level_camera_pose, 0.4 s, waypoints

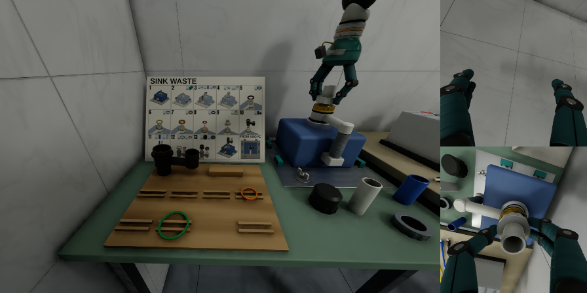R 331 83 472, 0 100 -1, -29 0 96, 46, tips 0 -33 145, 12 30 146, -12 31 146. L -145 -619 117, -77 10 63, 20 97 10, 126, tips 0 75 145, 12 -74 147, -12 -74 147. Base. Head -27 29. Camera 283, 0 48 88, 100 0 0
R583521368500600499471500596046t500500500i500500500m500500500 L464345279423510563520597510126t500500500i500500500m500500500 B500500500 E500500

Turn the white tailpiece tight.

R583521368499600499557501582032t500514496i500491498m500491498
